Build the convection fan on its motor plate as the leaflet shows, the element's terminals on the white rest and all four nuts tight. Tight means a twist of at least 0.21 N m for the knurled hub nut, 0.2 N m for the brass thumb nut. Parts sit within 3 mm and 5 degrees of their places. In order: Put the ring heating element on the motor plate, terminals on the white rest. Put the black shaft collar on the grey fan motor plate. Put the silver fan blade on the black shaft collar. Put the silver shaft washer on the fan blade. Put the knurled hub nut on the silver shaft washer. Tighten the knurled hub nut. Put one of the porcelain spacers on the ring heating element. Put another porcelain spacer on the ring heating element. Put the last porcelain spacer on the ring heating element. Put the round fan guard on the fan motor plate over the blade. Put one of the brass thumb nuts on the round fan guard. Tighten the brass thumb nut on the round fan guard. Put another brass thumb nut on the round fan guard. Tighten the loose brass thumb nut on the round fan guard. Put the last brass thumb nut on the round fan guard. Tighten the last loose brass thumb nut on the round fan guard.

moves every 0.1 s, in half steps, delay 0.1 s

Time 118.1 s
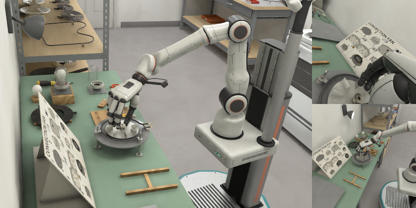C529 R479701566483596476441471425040t522533677i534594678m509594678r486557593l470555585e598604621

R509498484t503509499
R505498483t502509499
R501498482t501510498
R498498482t499509498
R494498483500498500500t498508498
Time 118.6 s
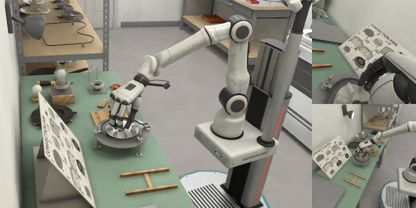C529 R481701562483596476441471424035t525538677i534594678m509594678r486557593l470555585e599604620

R488498486
R486498489t497504499
R486498492t496503500
R484498496499498501500t495501500
R483500500t495499500
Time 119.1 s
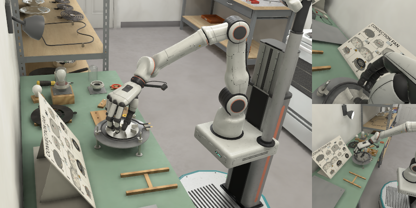C529 R478701558484596476442471424029t524544676i534594678m509594678r486557593l470555585e595605619

R482500505t495498500
R482500508t494496500
R483500512500498500500t494494501
R488502516t495493501
R491502519t495491502
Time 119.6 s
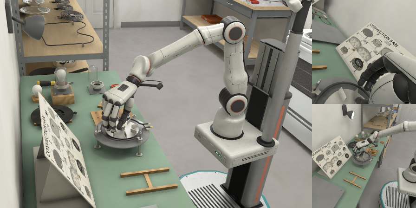C529 R474701559484596476443471423027t521546675i534594678m509594678r486557593l470555585e591606619

R495502520t496489502
R499504521500498500500t497488502
R503504523t499487502
R508504521500498500500t501486502
R507502513t504487502
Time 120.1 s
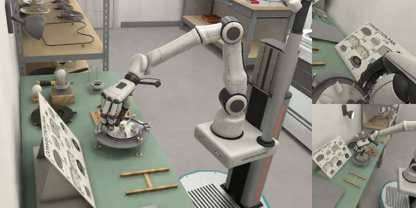C529 R472701564484596475444471422034t516539676i534594678m509594678r486557593l470555585e590606620

Rt505490502
Rt506495501
Rt506497501
Rt507500500
R506502500t507501500
